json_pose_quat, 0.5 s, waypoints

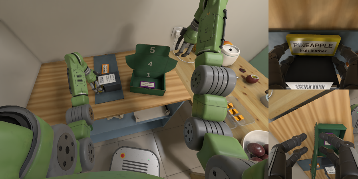R 672 -178 269, 14 14 -98, -99 1 -14, 28, tips 18 -22 147, 18 22 147, -18 22 146, -18 -22 147. L 538 322 29, 10 -29 -95, 95 33 0, 108, tips 19 62 148, 18 -63 148, -18 -57 149, -18 56 149. Base. Head 8 56. Camera 104 10 666, 55 8 -83, 14 -99 0
{"right": {"position": [0.672, -0.178, 0.269], "rotation": [0.100, -0.704, 0.703, -0.001], "gripper": 0.028, "thumb": [0.018, -0.022, 0.147], "index": [0.018, 0.022, 0.147], "middle": [-0.018, 0.022, 0.146], "ring": [-0.018, -0.022, 0.147]}, "left": {"position": [0.538, 0.322, 0.029], "rotation": [0.126, 0.573, 0.805, -0.090], "gripper": 0.108, "thumb": [0.019, 0.062, 0.148], "index": [0.018, -0.063, 0.148], "middle": [-0.018, -0.057, 0.149], "ring": [-0.018, 0.056, 0.149]}, "base": [0.000, 0.000, 0.000], "head": [0.139, 0.974]}

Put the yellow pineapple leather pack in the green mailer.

{"right": {"index": [0.018, 0.022, 0.146], "middle": [-0.018, 0.021, 0.146], "ring": [-0.018, -0.022, 0.146]}, "left": {"position": [0.529, 0.343, 0.070], "rotation": [0.128, 0.573, 0.804, -0.089], "gripper": 0.091, "thumb": [0.019, 0.055, 0.148], "index": [0.018, -0.052, 0.148], "middle": [-0.018, -0.051, 0.148], "ring": [-0.018, 0.051, 0.148]}}
